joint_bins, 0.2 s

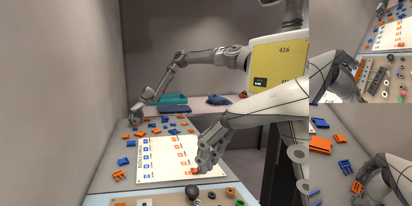R joints 61 85 -113 84 24 7 76, 594 -582 825, -1 0 -100, 98 21 -1, 40, tips 14 22 134, 26 78 136, 7 79 135, -11 43 71. L joints 60 85 -53 111 110 -56 -24, 602 342 1067, 0 0 -100, -50 86 0, 104, tips 9 10 133, 25 -112 135, 6 -113 135, -11 -113 131. Torso joints 746. Base. Camera 789 488 1224, -29 -93 -23, -95 30 -4

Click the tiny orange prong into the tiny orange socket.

123 126 133 125 129 128 126 74 128 130 128 128 125 128 128 125 128 128 128 128 128 128 128 128 128 128 128 255 128 128 128 128 128 128 128 128 128 128 128 128 128 128 128 128
